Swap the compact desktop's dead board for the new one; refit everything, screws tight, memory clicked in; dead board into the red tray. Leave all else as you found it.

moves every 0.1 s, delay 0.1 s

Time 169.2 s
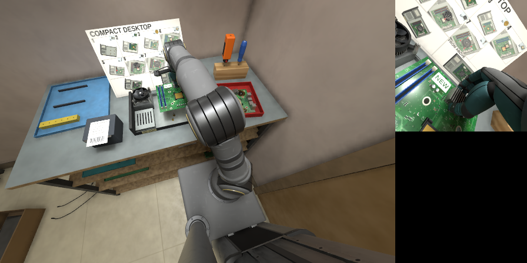C560 R477612376503600495473505596022t512520605i518554605m503555605e512552281

hold
R498509501
R496518501
R496529500
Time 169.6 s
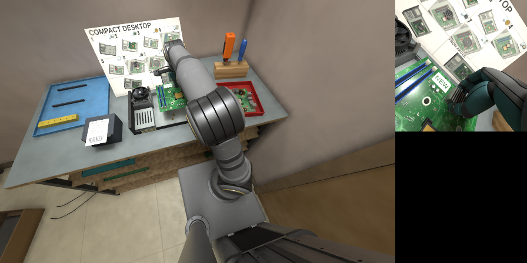C560 R474607383503600495472505596022t512520605i518554605m503555605e510546288

R498534500
R500532500
R501525500
R501515500
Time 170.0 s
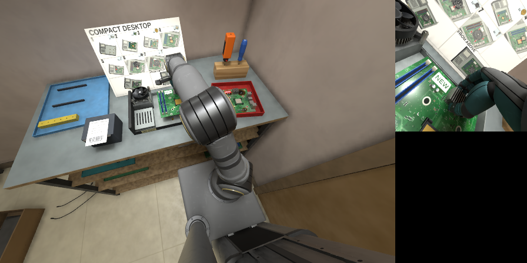C560 R473618383503600495472506596022t512520605i518554605m503555605e507548290

R501507500
Rt503528489m501491497
hold
hold
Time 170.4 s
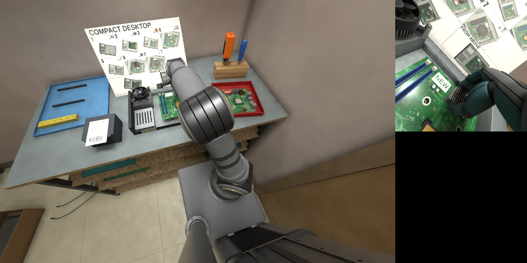C560 R474621383503600495472505596022t513520604i518555605m504555605e506548290

hold
R501501500
R501503500499500500500
R501506500
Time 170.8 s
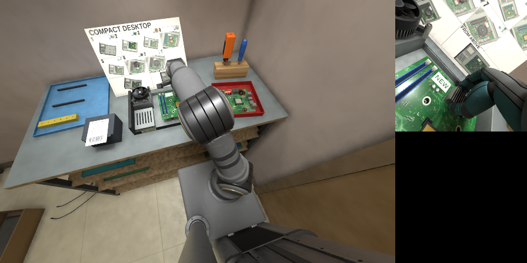C560 R474621383503600495472505596022t513520604i518555605m504555605e506548290

R501506500
R500507499
R500506500
R501507500
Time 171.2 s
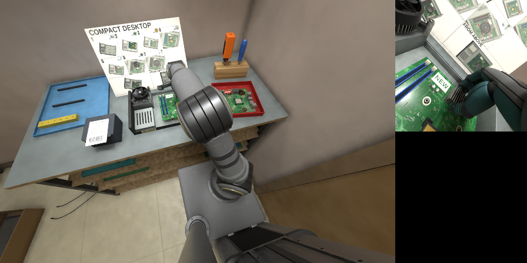C560 R474623383503600495472506596022t513520604i518555605m504555606e506549291

R501506500499501500500
R501505500
R501502500
hold
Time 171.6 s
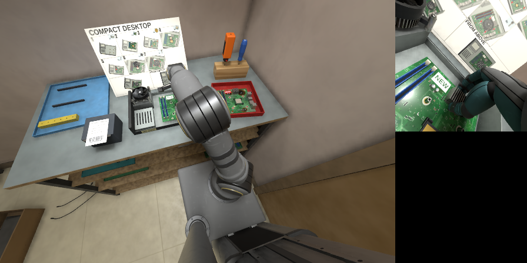C560 R474625383503600494473506596022t513520604i518555605m504555606e505549291

hold
R501501500500500500500t501517495i499490497m500494498
Rt500503500i500498500m500499500
Rt500499500i500501500m500501500
Rt500499500i500502500m500502500
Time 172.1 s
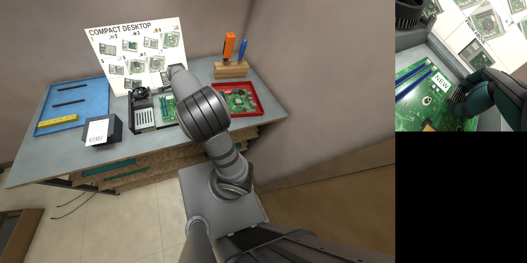C560 R474625383503600495473506596023t513519604i517555605m504555606e505549291

Rt500499500i500502500m500502500
Rt500498500i500502500m500503500
Rt500494500i500508500m500508500
Ri500511500m500510500
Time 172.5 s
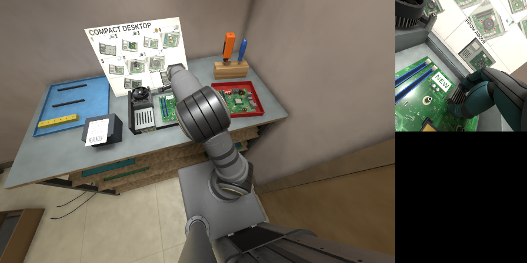C560 R474626383503600494473506596029t513517605i518558605m504558606e505549291

Rt500496500i500511500m499510499
Rt500499500i500508500m499507499
Ri500502500
Ri500498500m500499500
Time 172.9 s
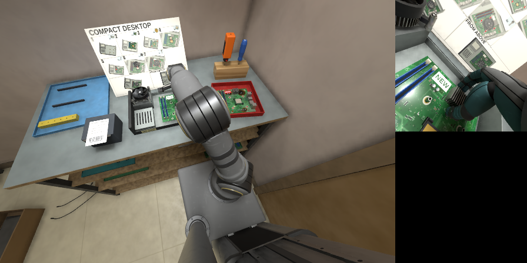C560 R474626383503600494473506596044t513512605i518569605m504569605e505549291

Ri500496500m500497501
Rm500496501
hold
hold
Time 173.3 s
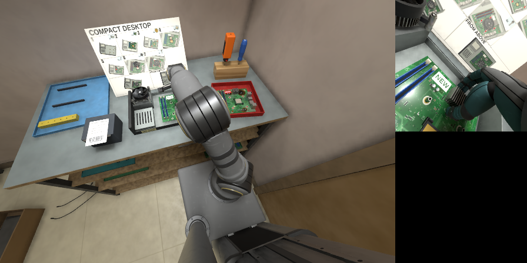C560 R474626383503600494473506596041t513513605i518566605m503566605e505549291

R500485500
R500470500t500503500i500497500
R501451500500503500500t500508500i500492500
R504443499500506500500t500512500i500488500
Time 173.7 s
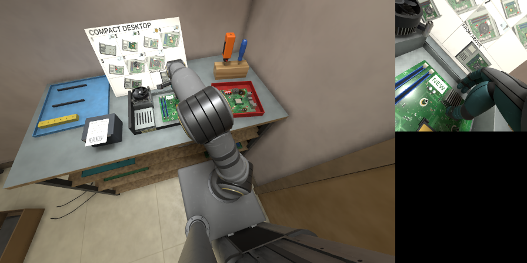C560 R474620383503600494473506596039t513514605i518564605m503566606e506548291

R520454494501513500500t500504499i500498499m500497499e514490483
R535473489501517500500t501516496i500491498m500490498
R540491487501517500500t500502500i500497500m500495500
R536501489501514500500t500501501i500498501m500496501
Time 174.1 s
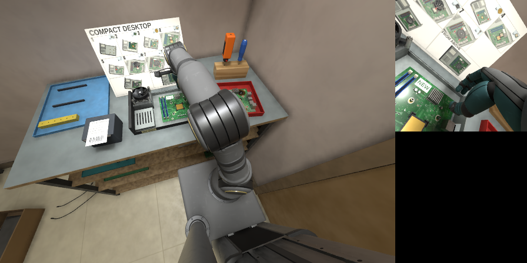C560 R480606381502600495487505599019t513526603i518555604m503560604e511545285

R530504490500511500500t499497502i500500501m500497501
R527505490500509499500m500495500e533494497
R526505490499509499500t501507498i500495499m500497499e560495511
R533509489500511499500t502521492i499487495m500493497e576500518
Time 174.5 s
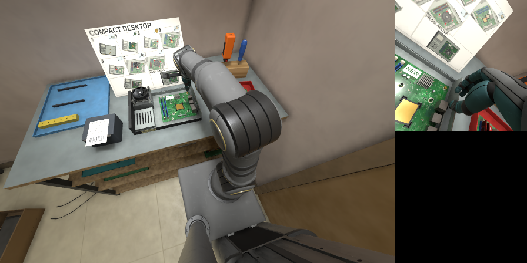C560 R491607377502600496500504600017t512525605i518554605m503556605e520543282

R544511487501515500500t500499500i500501500m500498500e576504513
R556509484503519500500e564508497
R562507480503522500500e553509484
R565509478502523499500t500495501e544510478
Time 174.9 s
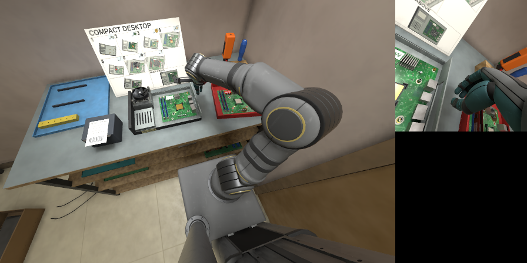C560 R505611372501600496518504598012t513528604i517552605m503553605e544543286

R567511478502523499500e537511474
R567512477501523499500e532511472
R568512477501524499500e526511470
R563511478501522500500e520511471
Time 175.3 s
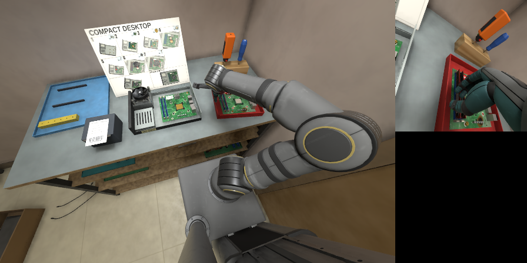C560 R527614365500600499543501590016t513525604i518554605m503553605e558547278

R552510482501519499500e513508476
R537508487500513499500
R521505493
hold
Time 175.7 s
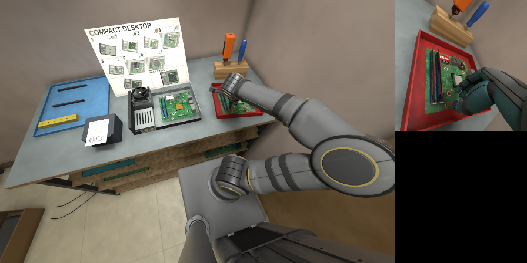C560 R544617359500600501560500580016t513525604i518554605m503553605e564550269

hold
R501500501500501500500
R500500501
hold
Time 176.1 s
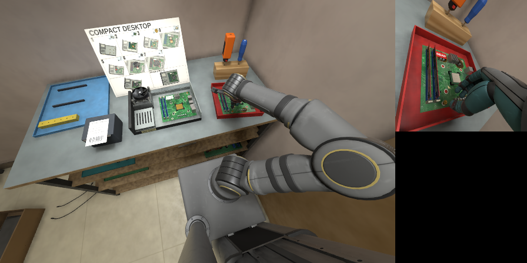C560 R545617359500600500562500579016t513525604i518554605m503553605e565550268

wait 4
R500500501
hold
hold
R500507501
R500514501
R499521501
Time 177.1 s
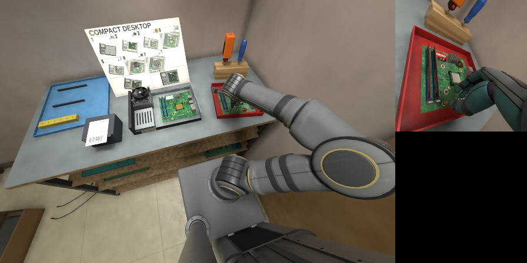C560 R545618359500600500562500579016t513525604i518554605m503553605e564550269

R499523501
R499520500
R500514500
hold
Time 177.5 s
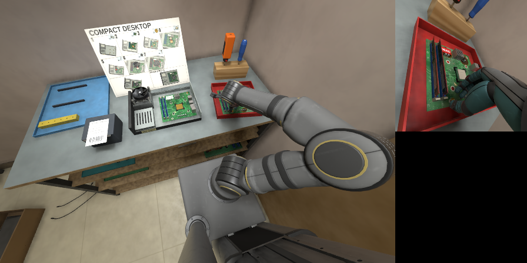C560 R545625359500600500562500579016t513525604i518554605m503553605e561548271

hold
hold
R500500501
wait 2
R500501501
R500502500
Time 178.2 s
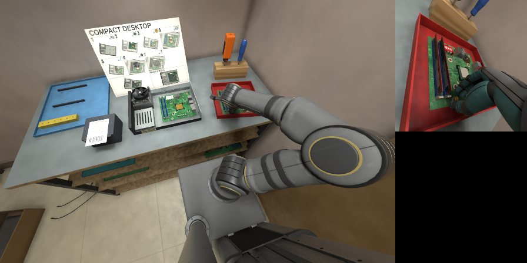C560 R545627359500600500562500579016t513525604i518554605m503553605e560548271

R500503500
hold
hold
R500501501
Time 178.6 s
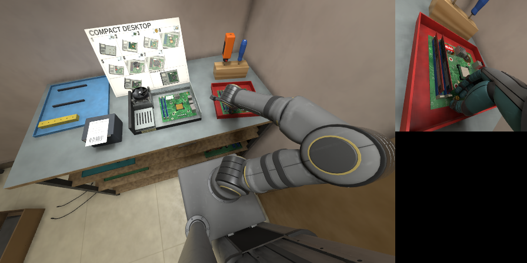C560 R545628359500600500562500579016t513525604i518554605m503553605e559547272

hold
hold
hold
hold
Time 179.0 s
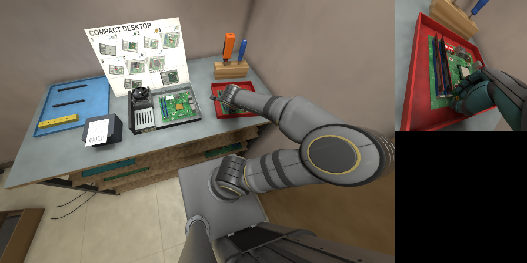C560 R545628359500600500562500579016t513525604i518554605m503553605e559547272

R500500500
hold
hold
Rt500499501
hold
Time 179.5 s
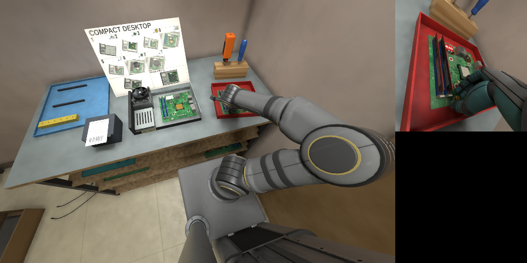C560 R545628359500600500562500579016t513525604i518554605m503553605e559547272

hold
R500500501
hold
Rt500505500i500497500m500496500
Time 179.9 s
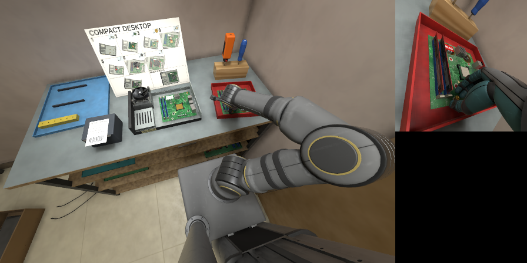C560 R545628359500600500562500579015t513526605i518554605m503553605e559547272

Rt500506500i500496500m500495500
Rt500507499i500496500m500495500
Rt500507499i500496500m500495500
Rt500506500i500496500m500495500
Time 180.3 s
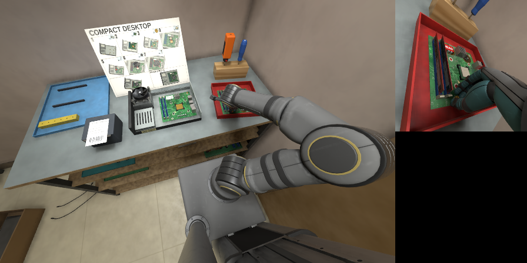C560 R545627359500600500562500579007t513530605i518551605m503549605e559547272

Rt500501500i500495500m500499500
Rt500499500i500495500
Rt500504499i500499500m500498499
Rt500509498i500498499m500496499
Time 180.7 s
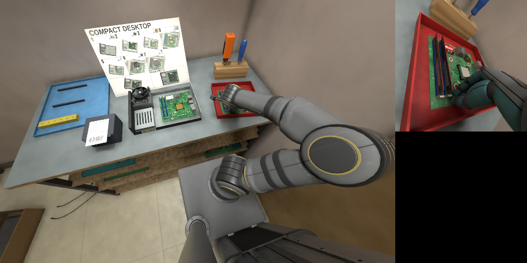C560 R545627359500600500562500579003t513532605i518547606m503548606e559547272

Rt500508498i500500499
Ri500499499
Rt500505498
Ri500498499
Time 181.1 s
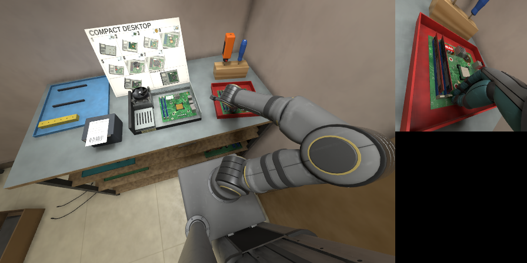C560 R545627359500600500562500579000t513534605i518547605m503547606e559547272

hold
hold
hold
hold
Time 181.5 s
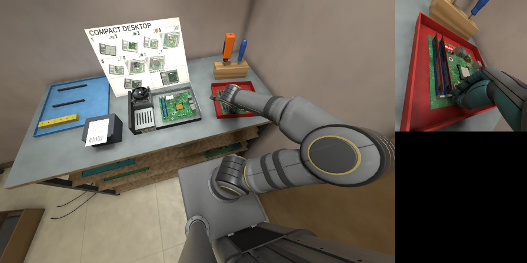C560 R545627359500600500562500579000t514534605i518547605m503547606e559547272

Rt499505499
hold
hold
Rt499506498m501497498
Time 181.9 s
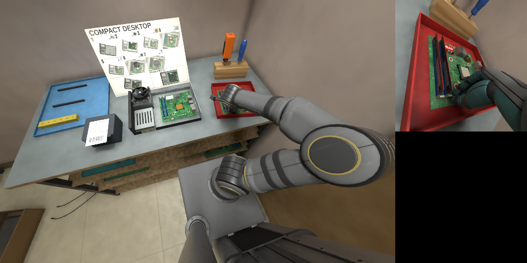C560 R545627359500600500562500579000t514534605i518547605m503547606e559547272

hold
hold
Rt498506498
hold
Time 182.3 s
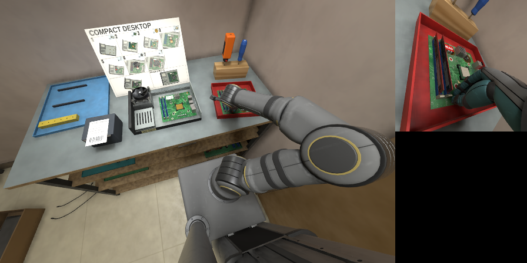C560 R545627359500600500562500579000t514534605i518547605m504547606e559547272

hold
hold
hold
hold
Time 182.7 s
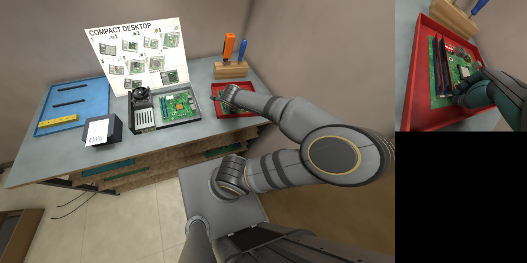C560 R545627359500600500562500579000t513534605i518547605m504547606e559547272

Re494498499
Re483494497
Re475491496
Re472490496
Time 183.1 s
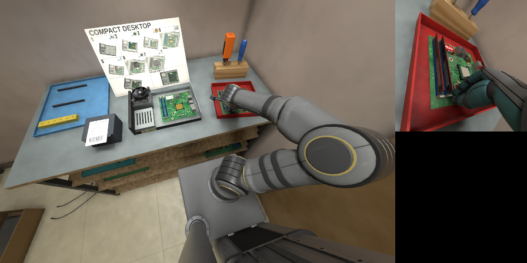C560 R545627359500600500562500579000t513534605i518547605m504547606e557547271

Re473491497
hold
Re487497499
hold
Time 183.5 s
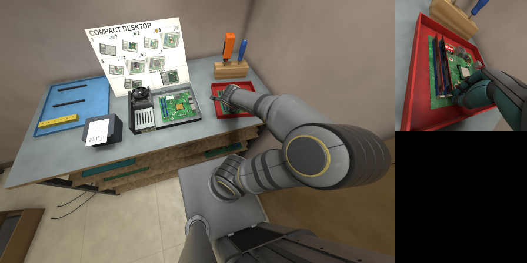C560 R545628359500600500562500579000t513534605i518547605m504547606e549544270

hold
hold
hold
hold
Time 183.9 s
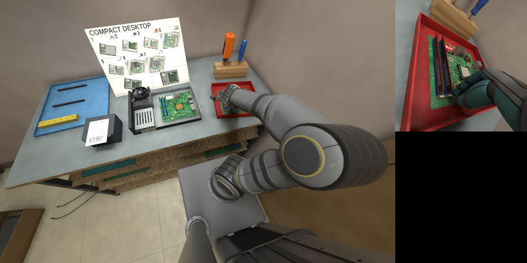C560 R545627359500600500562500579000t513534605i518547605m504547606e547543270

R500487501
R497473500500499500500
R482464498500495500500
R463465494499490500500
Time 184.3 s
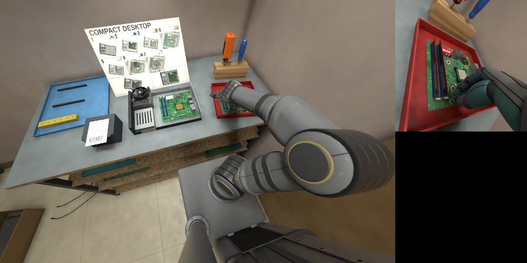C560 R544622359500600501561500579000t513534605i518547605m504547606e549544268

R447470492499485500500
R438475490499483500500e510503501
R434480490500482500500e506501507
R432482489500482501500
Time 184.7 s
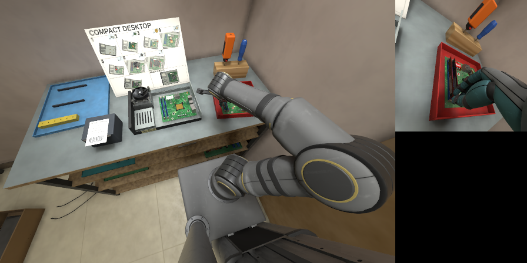C560 R527612356501600500548500588000t513534605i518547605m504547606e553546265

R431487489499482501500
R430491489499481501500
R430497489499481500500t500506498
R430502489500481501500
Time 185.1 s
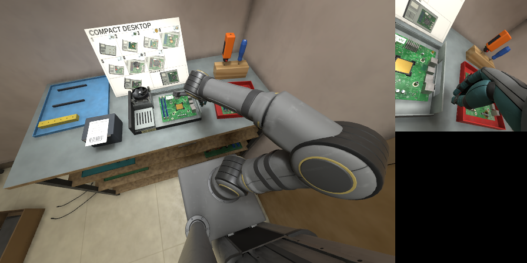C560 R504608352500600500528500596000t513534605i518547605m504547606e552545269

R430507489500482501500
R432511489500482501500
R440518491500484501500
R451524493500487501500
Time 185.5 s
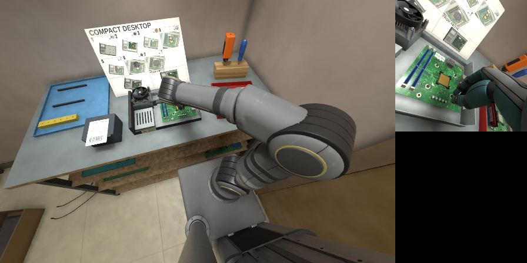C560 R481610348501600500508500600000t514534605i518547605m504547606e543542275

R469526496
R485523498
R496515500
R500508501
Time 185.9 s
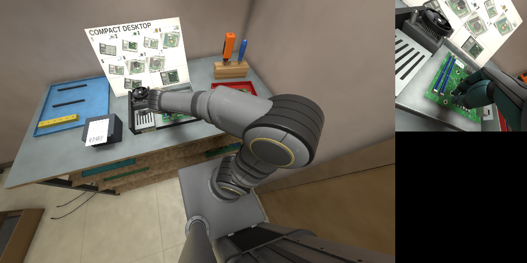C560 R471618346500600500499500600000t514534605i518547605m504547606e533541278

hold
hold
hold
R501505500
R501511500500499500500
